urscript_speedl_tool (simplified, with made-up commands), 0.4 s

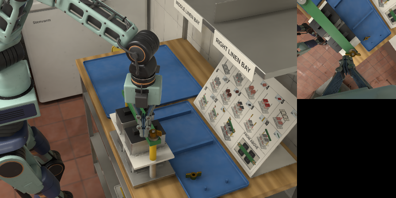R -12 736 749, 1 100 0, 99 -1 -11, 0. Base. Camera 970, 0 64 77, 100 0 0

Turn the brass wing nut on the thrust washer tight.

speedl(in_tool([0.082, 0.086, 0.003, 0.00, 0.01, -0.24]), a=5)
rq_move(253)
set_base([0.000, 0.000, 0.000])
